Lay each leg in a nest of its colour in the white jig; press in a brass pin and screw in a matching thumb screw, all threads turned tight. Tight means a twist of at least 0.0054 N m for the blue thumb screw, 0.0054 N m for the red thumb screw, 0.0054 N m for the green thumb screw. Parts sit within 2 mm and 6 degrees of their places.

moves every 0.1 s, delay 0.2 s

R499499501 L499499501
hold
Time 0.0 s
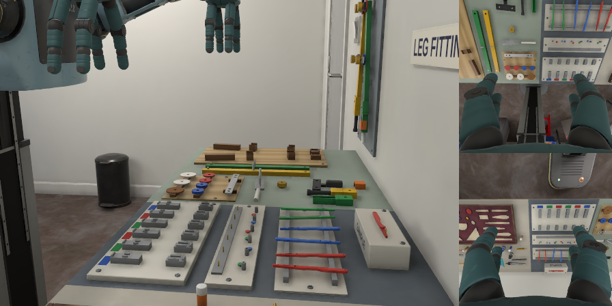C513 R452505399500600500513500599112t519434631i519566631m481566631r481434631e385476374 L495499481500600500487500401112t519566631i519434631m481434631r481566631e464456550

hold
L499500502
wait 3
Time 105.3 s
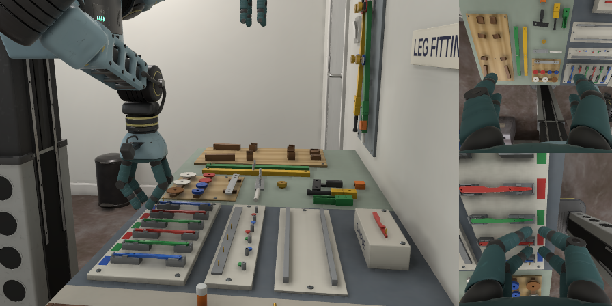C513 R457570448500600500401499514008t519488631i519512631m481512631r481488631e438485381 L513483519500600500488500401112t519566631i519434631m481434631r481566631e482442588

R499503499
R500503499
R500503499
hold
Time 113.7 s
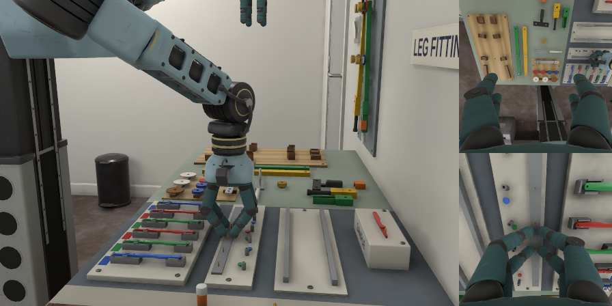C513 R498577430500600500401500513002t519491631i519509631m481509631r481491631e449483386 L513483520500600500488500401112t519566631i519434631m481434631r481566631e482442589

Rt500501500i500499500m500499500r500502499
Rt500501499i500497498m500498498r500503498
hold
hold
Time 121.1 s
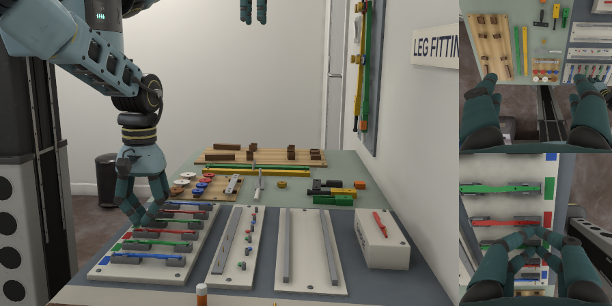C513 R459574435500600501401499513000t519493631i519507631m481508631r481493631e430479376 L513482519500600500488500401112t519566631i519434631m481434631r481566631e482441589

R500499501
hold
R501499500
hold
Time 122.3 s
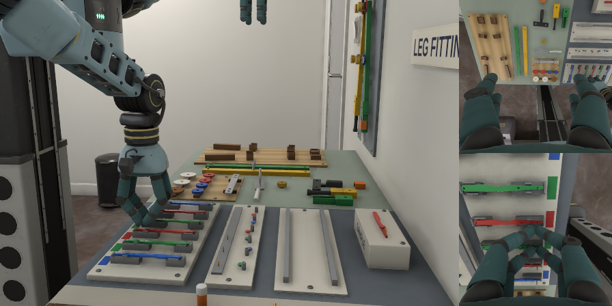C513 R460574435499600501401499513000t519493631i519507631m481508631r481493631e430479377 L512482519500600500488500401112t519566631i519434631m481434631r481566631e482441588

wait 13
R498500501
hold
hold
R498500501
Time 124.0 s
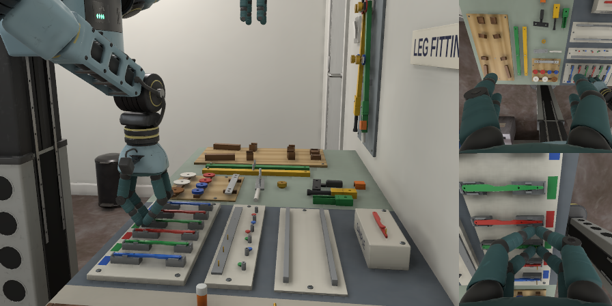C513 R459574436500600501401499513000t519493631i519507631m481508631r481493631e430480377 L512482519500600500488500401112t519566631i519434631m481434631r481566631e482441588

R497500501
hold
R497499500
R498499500
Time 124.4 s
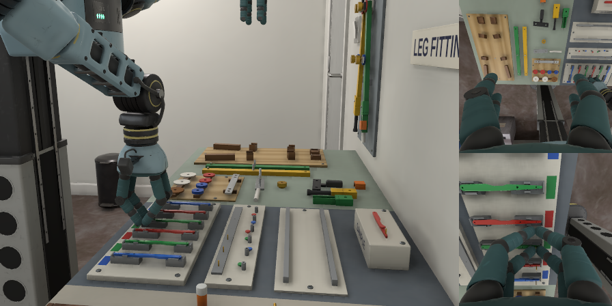C513 R459574436499600501401499513000t519493631i519507631m481508631r481493631e430480377 L513482519500600500488500401112t519566631i519434631m481434631r481566631e482441588

hold
hold
hold
R500500500
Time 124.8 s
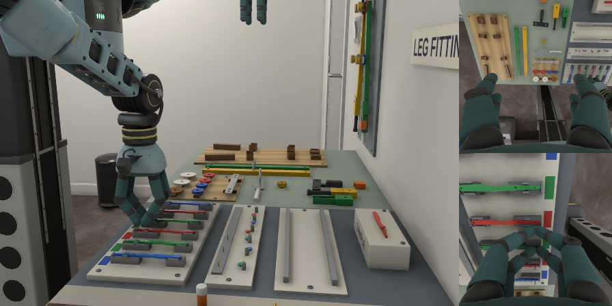C513 R459574436500600501401499513000t519493631i519507631m481508631r481493631e430479376 L513482519500600500488500401112t519566631i519434631m481434631r481566631e482441588

R501500500
hold
Ri500499499
Rt500499500i500500499m500499499r500501499
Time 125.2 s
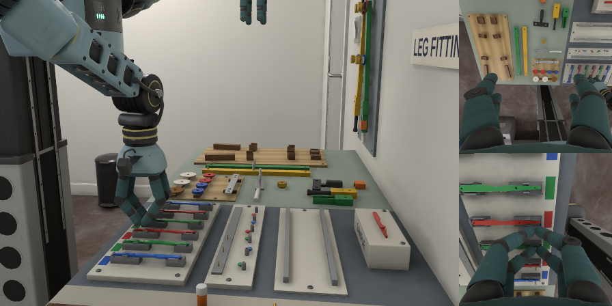C513 R459574435499600501401499513000t519493631i519507631m481508631r481493631e430480376 L512482519500600500488500401112t519566631i519434631m481434631r481566631e482441588

Rt500497500i500503500m500502500r500497500
Rt500496500i500505500m500503500r500495500
Rm500503500r500495500
hold
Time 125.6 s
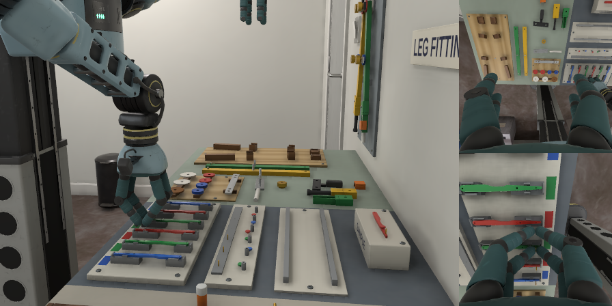C513 R459574435499600501401499513002t519490631i519509630m481510631r481491631e430480377 L512482519500600500488500401112t519566631i519434631m481434631r481566631e482441588

hold
hold
R499499501t500499500
R498494501
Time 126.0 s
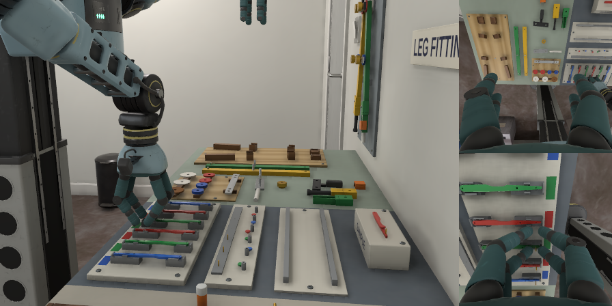C513 R459574435499600501401499513007t519489631i519512631m481512631r481488631e430480377 L512482519500600500488500401112t519566631i519434631m481434631r481566631e482441588

R496490501
R492490501
R489493502
R490496501
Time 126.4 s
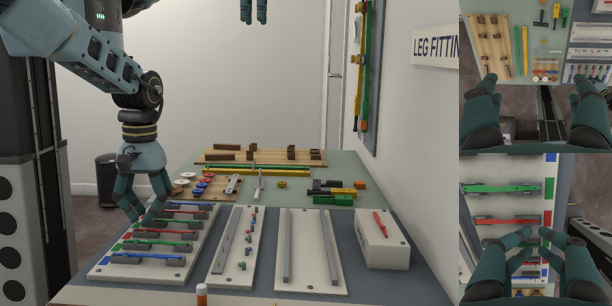C513 R458571436500600501401500513008t519488631i519512631m481512631r481488631e429479376 L513482519500600500488500401112t519566631i519434631m481434631r481566631e482441588

R494498501
hold
R499500501
hold
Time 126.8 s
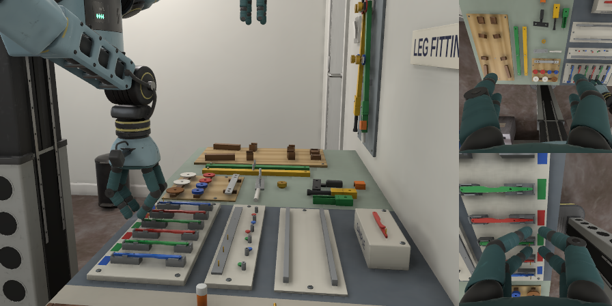C513 R456570436500600501401499513008t519488631i519512631m481512631r481488631e427478375 L513482519500600500488500401112t519566631i519434631m481434631r481566631e482441588

hold
R498501500
R498502500
R499503500499500499500
hold
R500501500
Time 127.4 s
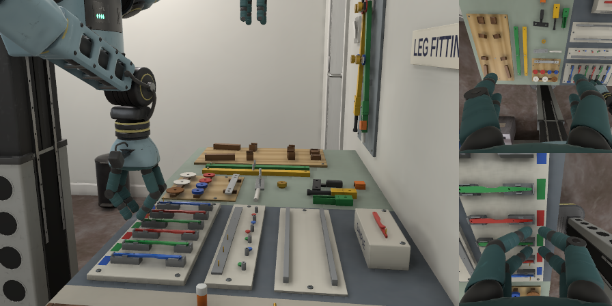C513 R456571436500600500401500513008t519488631i519512631m481512631r481488631e427479376 L512482519500600500488500401112t519566631i519434631m481434631r481566631e482441588

R499501500500500500500r500500501
hold
Rr500499501
hold
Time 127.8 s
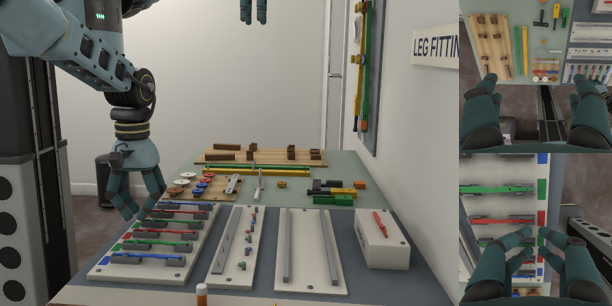C513 R456571436500600500401500513008t519488631i519512631m481512631r481490630e427479376 L512482519500600500488500401112t519566631i519434631m481434631r481566631e482441588

hold
Rr500497501
R500501500r500497501
R501502500r500497502
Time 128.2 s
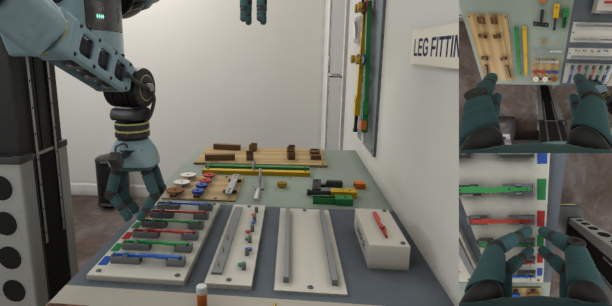C513 R456571436500600500401500513008t519488631i519512631m481512631r481490630e427479376 L512482519500600500488500401112t519566631i519434631m481434631r481566631e482441588

R501503500r500496502
R501504499
R500504499
R500505499
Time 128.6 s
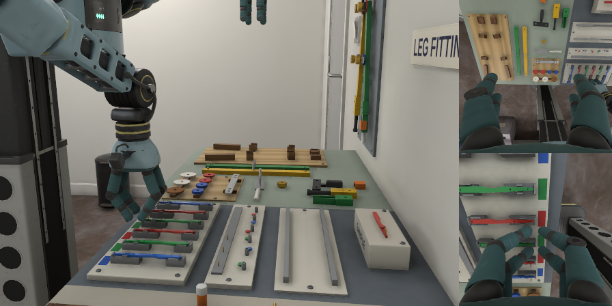C513 R456572436500600500401500513008t519488631i519512631m481512631r481490630e427479376 L512482520500600500488500401112t519566631i519434631m481434631r481566631e482441588

Rr500494503
hold
Rr500492504
Rr500491504
